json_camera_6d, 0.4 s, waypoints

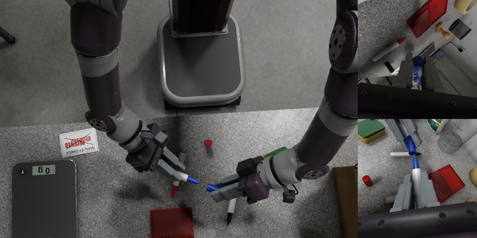R -7 121 814, 63 61 49, -33 77 -54, 16. L 94 170 829, -76 39 53, -28 53 -80, 19. Camera 968, 0 -16 -99
{"right": {"position": [-0.007, 0.121, 0.814], "rotation": [0.706, -0.175, -0.686, -0.333, 0.773, -0.540], "gripper": 0.016}, "left": {"position": [0.094, 0.170, 0.829], "rotation": [0.590, 0.755, 0.286, -0.285, 0.526, -0.802], "gripper": 0.019}}

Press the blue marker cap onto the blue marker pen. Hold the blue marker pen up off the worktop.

{"right": {"position": [-0.007, 0.122, 0.814], "rotation": [0.706, -0.174, -0.686, -0.334, 0.773, -0.540], "gripper": 0.000}, "left": {"position": [0.090, 0.166, 0.816], "rotation": [0.589, 0.757, 0.285, -0.286, 0.524, -0.802], "gripper": 0.000}}
